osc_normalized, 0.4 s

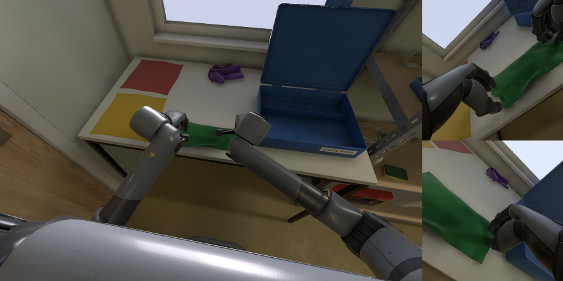R 533 -24 834, 3 0 -100, 100 5 3, 14, tips 17 32 123, 25 62 124, 6 63 124, -14 64 121. L 486 190 860, 5 0 -100, -100 6 -5, 37, tips 17 -20 124, 26 -73 125, 6 -74 125, -15 -73 121. Base. Head 10 56. Camera 120 12 1396, 55 10 -83, 17 -99 0

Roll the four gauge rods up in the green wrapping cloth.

[0.000, -0.004, -0.012, 0.000, 0.004, -0.013, 0.64, 0.000, 0.000, 0.000, 0.000, 0.000, 0.000, 0.000, 0.000, 0.000, 0.000, 0.000, 0.000, 0.000, 0.000, 0.000, 0.000, 0.000, 0.000, 0.24, 0.000, 0.000, 0.000, 0.000, 0.000, 0.000, 0.000, 0.000, 0.000, 0.000, 0.000, 0.000, 0.000, 0.000, 0.000, 0.000, 0.000]
